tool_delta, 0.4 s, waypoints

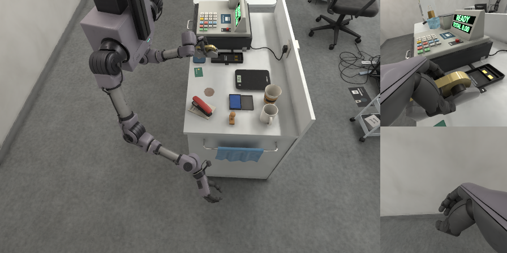R 100 1185 316, 77 62 -18, -20 -3 -98, 20, tips 15 29 124, 22 65 126, 5 64 126, -12 65 122, -32 66 110. L 61 1017 1190, 44 90 -4, -9 0 -100, 51, tips 15 -10 124, 23 -76 125, 5 -77 125, -13 -77 121, -34 -77 108. Base. Camera 1888, -4 85 52, 100 4 0

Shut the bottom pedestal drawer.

R500500500500500500501t500500500i500500500m500500500r500500500l500501500 L538517519500500500485t504453486i499525493m501515495r500505499l490505501 B500500500
